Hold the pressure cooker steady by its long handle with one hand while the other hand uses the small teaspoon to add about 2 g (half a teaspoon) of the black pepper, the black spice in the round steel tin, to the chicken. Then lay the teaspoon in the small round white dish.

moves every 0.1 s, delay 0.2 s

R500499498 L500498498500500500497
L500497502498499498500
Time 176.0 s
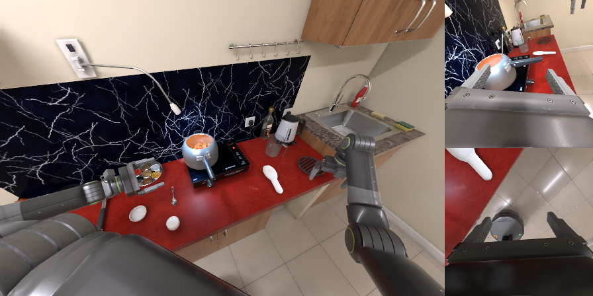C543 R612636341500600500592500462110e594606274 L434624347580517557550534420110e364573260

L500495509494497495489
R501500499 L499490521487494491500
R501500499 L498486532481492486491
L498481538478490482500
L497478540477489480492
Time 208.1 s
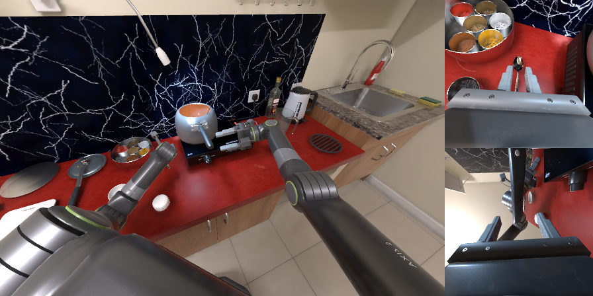C543 R497600365403522490521597508071e555581297 L420640389456564562581500558024e410623293

hold
L500499499
hold
L500499499
L500499499
hold
L500499499
hold
R499498496499501501495
R494499496497502503500
R487500496495504505488
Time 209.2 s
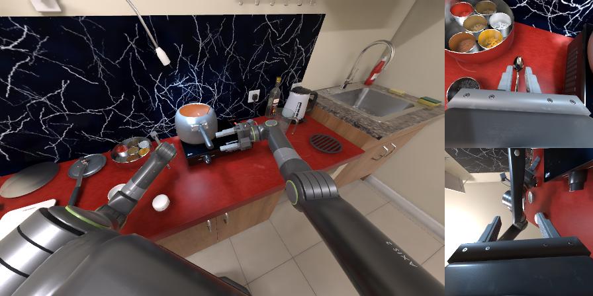C543 R497600365403522490521597508071e555581297 L420640389456564562581500558024e410623293

R482501497494505506500
R480501497495505505485
R481501497497503503500
R484501497
R487500496
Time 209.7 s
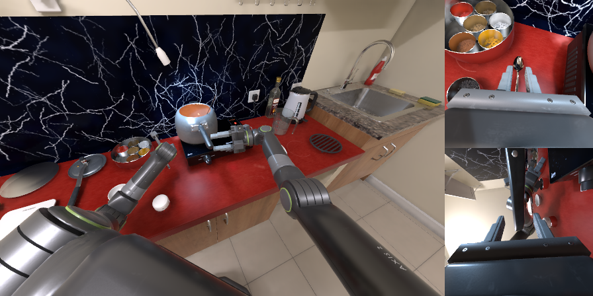C543 R489601365401513495513599498056e551587295 L420640389456564562581500558024e410623293

R491500496
R496499496
R499498496500500500497
hold
hold
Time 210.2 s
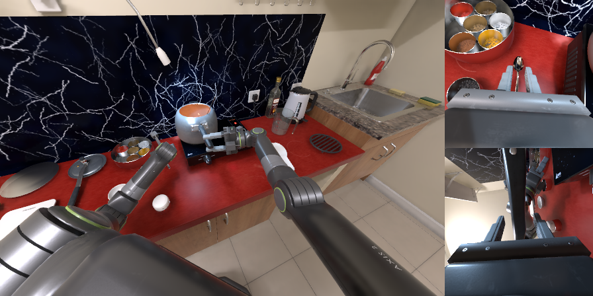C543 R483602365401512496512599497056e548585295 L420640389456564562581500558024e410623293

R501498496500500500497
R501498496500500500497
hold
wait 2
R501499496501500500496
hold
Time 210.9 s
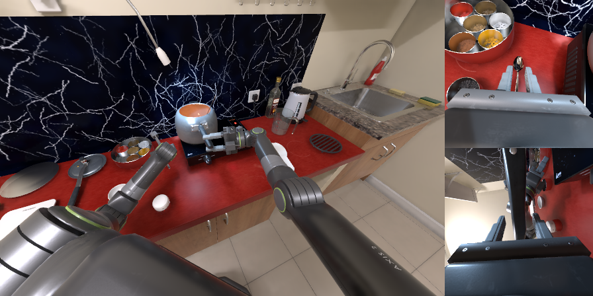C543 R482602365401512496512599497053e548585295 L420640389456564562581500558024e410623293

R501498496500500500496
hold
R501498497500500500496
hold
R501498496500500500496
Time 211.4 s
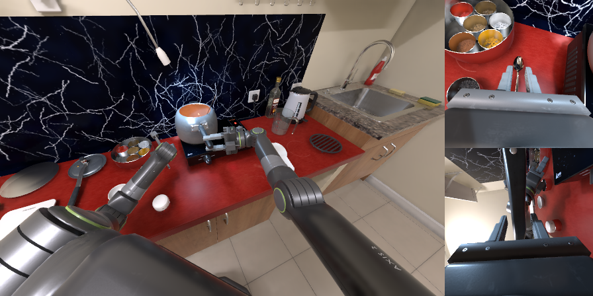C543 R483602365401512496512599497045e548585295 L420640389456564562581500558024e410623293

hold
R501499496500500500496
hold
R501498496501500500496
hold
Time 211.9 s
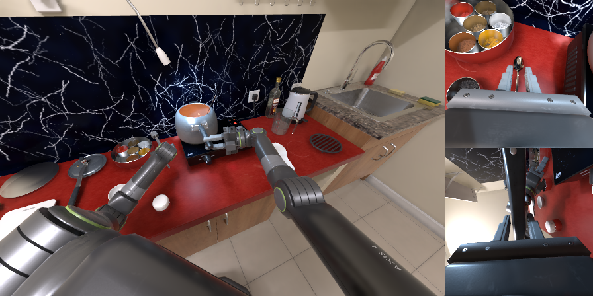C543 R483602365401512496512599497033e548585295 L420640389456564562581500558024e410623293

R500498496500500500496
hold
R500498496500500501496
hold
hold
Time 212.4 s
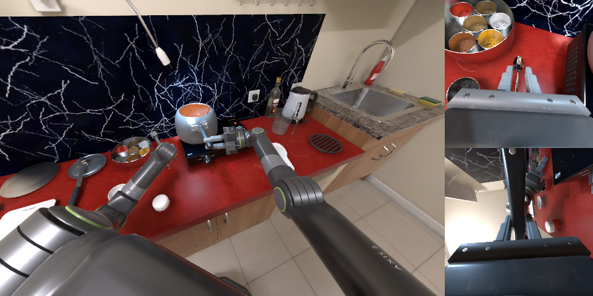C543 R483602365401513496513599497026e548585295 L420640389456564562581500558024e410623293

hold
L502503496
L504509494500501500496
L506515491
L506518490500501501494
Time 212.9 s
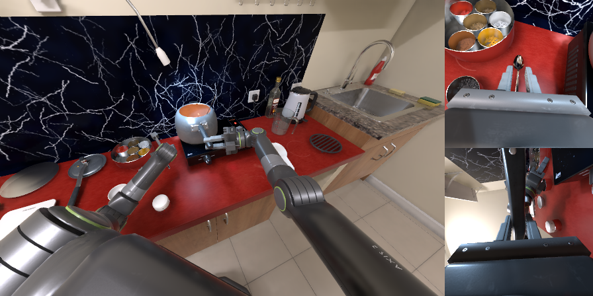C543 R482602365401512496512599497026e548585295 L421641389456565562581500558024e410623292

L505517491
L503513495500501500500
L501509498
L500507499
L501505499
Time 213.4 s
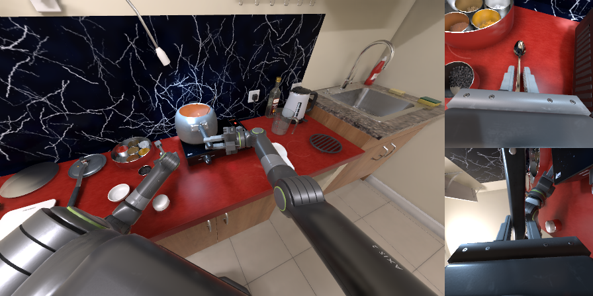C543 R482602365401512496512599497026e548584296 L423650385457565563583500556018e414628287

L501504499
hold
hold
R500498496500500500500 L500501499500500500482
hold
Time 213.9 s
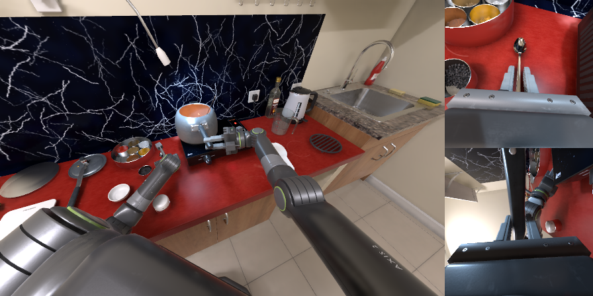C543 R482602366401512496512599497026e548584296 L423652386457564563583500556017e415629286

hold
hold
hold
hold
hold
hold
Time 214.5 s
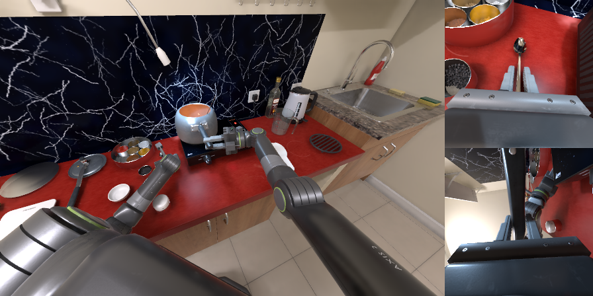C543 R482602366401512496512599497026e548585295 L423652386457564564583500556017e415629286

R501498496
hold
hold
L499494498
L499486498
L500474498499500499500
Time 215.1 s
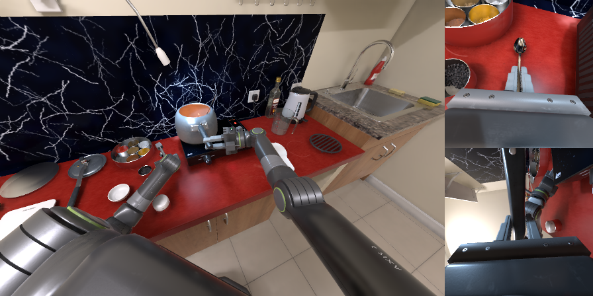C543 R482602365401512496512599497026e548585295 L423652386457564564583500556006e415629286

L498468494497500498500
L491471486490502494500
L485478477483503490500
L482481472479503489500
L483481470478501489500
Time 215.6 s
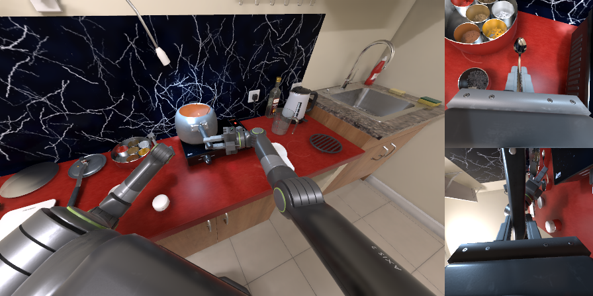C543 R482602365401512496512599497026e548585295 L420639381463573557584500555006e405621290

L488480470477499486500
L492480470475497484500
L492482466473498484500
L492484464474499484500
L493489471481500486500
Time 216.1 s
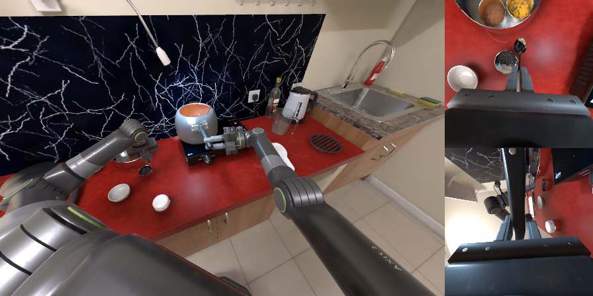C543 R483602365401512496512599497026e548585295 L414630366485597519584503554006e381590296

L496495482489500489500
L498499490495500494500
L499499496498500498500
hold
hold
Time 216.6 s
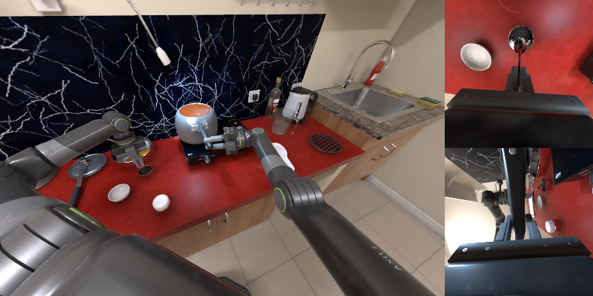C543 R483602365401512496512599497026e548585295 L411626355504600494585500553006e374573294

L502502496499500499500
L504505494497500498500
L505506493495500498500
L505506494496499498500
L502509498497499498500
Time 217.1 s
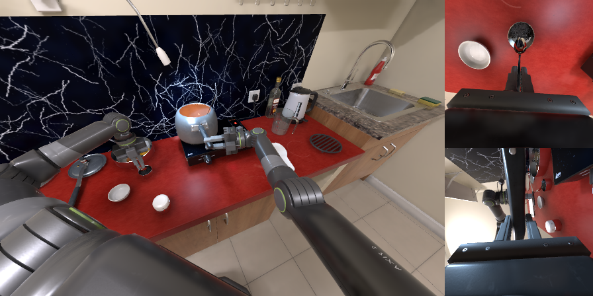C543 R483602365401512496512599497026e548585295 L412628354506599490585500553006e374575294

L498511503498500498500
L497511503498500499500
L498511501
L499508500503500502500
L499504500506500504500
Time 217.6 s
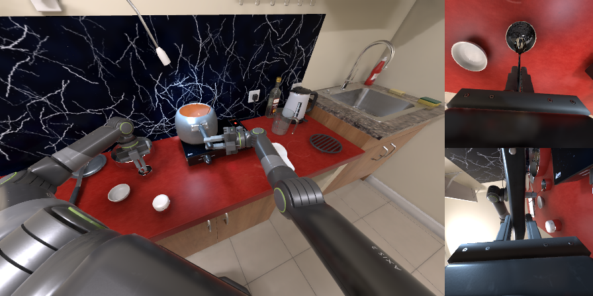C543 R483602365401512496512599497026e548585295 L412633355509598485584500554006e378583295

L499502500508500505500
L499503500508500505500
L500503500509500505500
L499504500509500505500
L499504501510500506500
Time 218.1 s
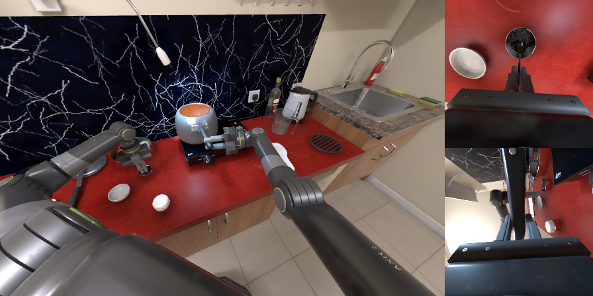C543 R483602365401512496512599497026e548585295 L411637356501600497584501554006e377584293

L499504501510500506500
L499504501509500506500
L499504501509500506500
L499504500509500505500
L500504499509500505500
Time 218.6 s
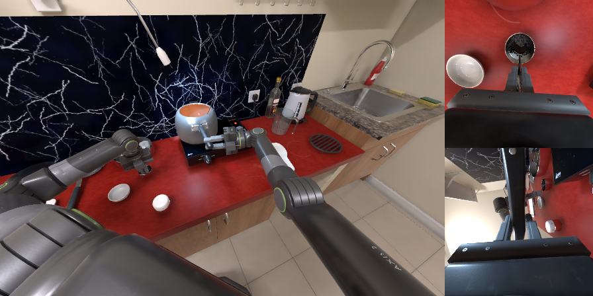C543 R483602365401512496512599497026e548585295 L411640357490598514584500554006e375585288

L500503498509500506500
L501502497509500506500
L502502497510500506500
L502502497510500506500
L502501497510501507500
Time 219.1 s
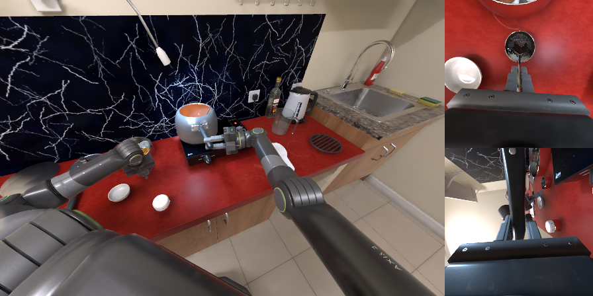C543 R483602365401512496512599497026e548585295 L410642357481594529584500554006e375590283

L501501496511500507500
L501501496512500507500
L502500497512500508500
L502500498511500508500
L501500498511500507500
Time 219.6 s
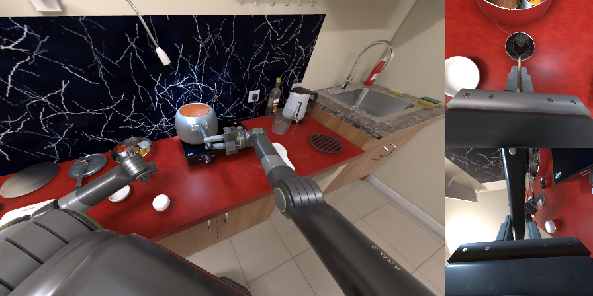C543 R483602365401512496512599497026e548585295 L411644356469581549585500553006e379601275

L501500497511500506500
L501500497511500507500
L502497497509500506500
L503495495506500504500
L503493494505500503500
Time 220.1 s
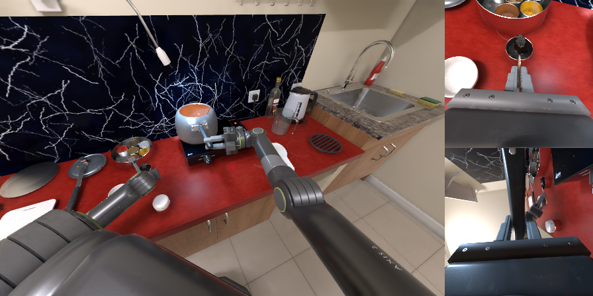C543 R483602365401512496512599497026e548585295 L412644355459565564584500554006e388615264

L503493494505500503500
hold
hold
hold
hold
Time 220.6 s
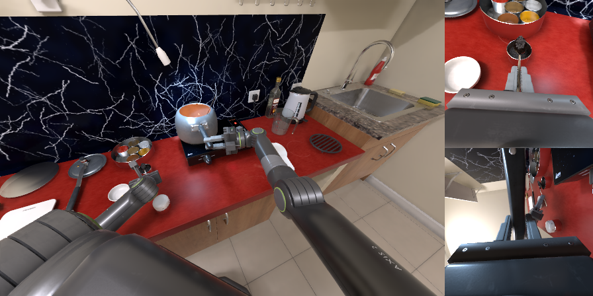C543 R483602365401512496512599497026e548585295 L413642353456558568584500554006e393620258

hold
hold
hold
hold
L501497498
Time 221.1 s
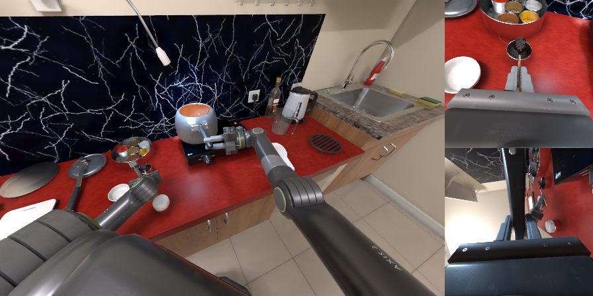C543 R483602365401512496512599497026e548585295 L413642353456559568584500554006e393620258

L501492498
L501484500
L506473506501500502500
L513465512501500503500
L521463520503500502500
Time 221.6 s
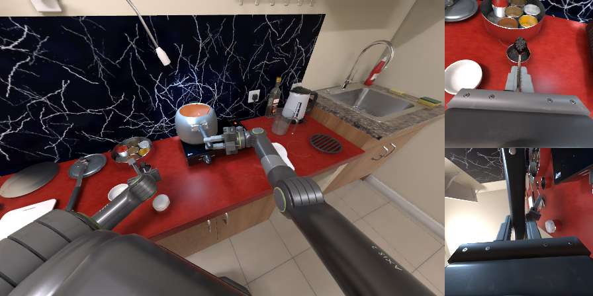C543 R483602365401512496512599497026e548585295 L413637354456558568584501554006e391618260

L527464526506501500500
L528464529508502500500
L525463529508503500500
L523462530508503501500
L522461530506503501500
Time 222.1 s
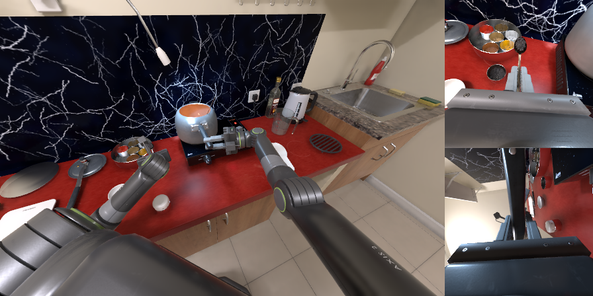C543 R482602365401512496512599497026e548585295 L425618367457551574586497552006e401623279

L523463530504503501500
L524465530502504501500
L528469529499505500500
L531472529497505498500
L535475528495506497500
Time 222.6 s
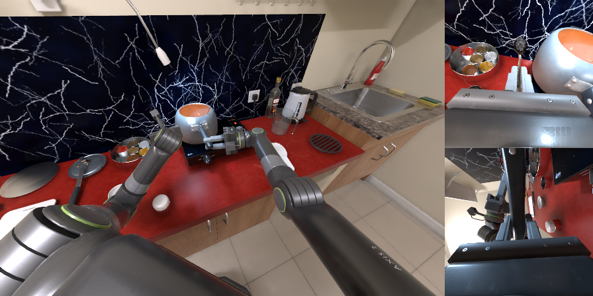C543 R482602365401512496512599497026e548585295 L437600383460545580588495547006e416621301

L539478527493507497500
L542483525491508498500
L543488524490508498500
L541494525492506498500
L536498525495504496500
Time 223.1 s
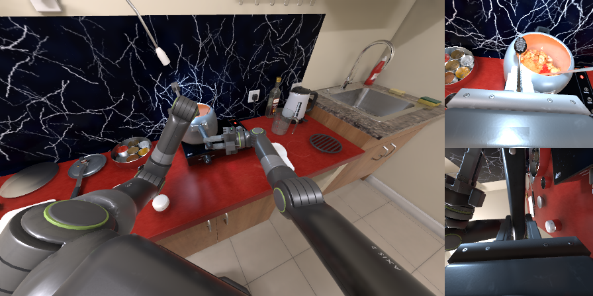C543 R482602365401512496512599497026e548585295 L456588399472556578593496536006e436611322

L523498516498503487500
L510497506501501477500
L501497501502500473500
L498497499502500473500
L498497498501500473500
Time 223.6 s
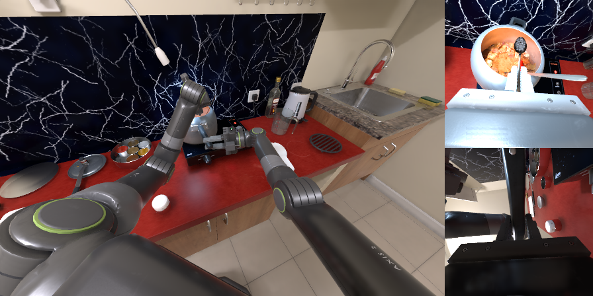C543 R482602365401512496512599497026e547585295 L471586410490566575593481530006e444603330

L498496498501500473500
L498497498501501473500
L498497498501501473500
L498497498502500473500
L498498498502500473500
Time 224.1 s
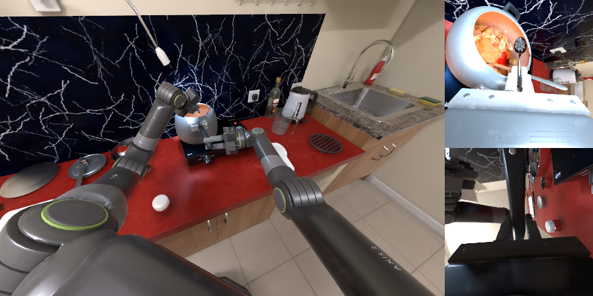C543 R482602365401512496512599497026e548585295 L471585410526559576568433529006e422600327

L497498498501500474500
L496498498501500474500
L497499498502500474500
L497499499502500474500
L497498499501500479500
